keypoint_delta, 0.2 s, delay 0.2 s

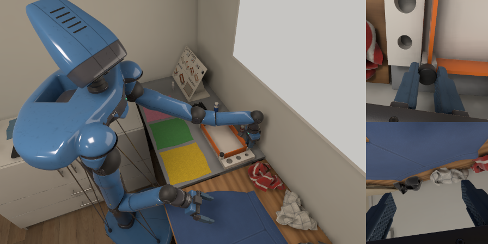R 85 998 447, 82 57 -6, 7 0 100, 94. L 360 1056 873, 0 100 0, -26 0 97, 25. Base. Camera 1133, -3 70 71, 100 4 0

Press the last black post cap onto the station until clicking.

R499500500 L499501499508500476495499524 B500500500
